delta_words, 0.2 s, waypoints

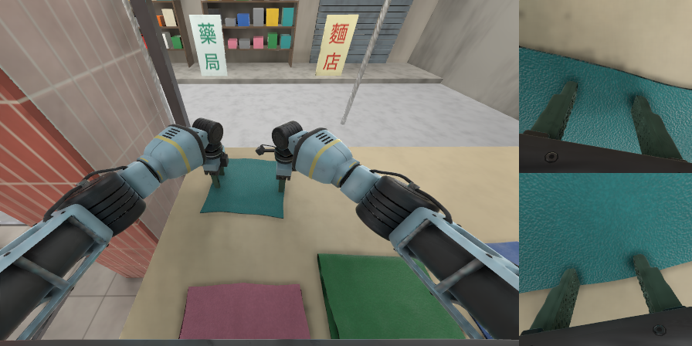R 82 496 445, 0 100 0, 9 0 100, 56. L -155 497 466, 1 100 -2, 9 1 100, 56. Base. Head 0 45. Camera 1317, 0 71 71, 100 0 0

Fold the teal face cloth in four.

R right 1 down 2 tipaway 0 L down 3 B500500500 E499500
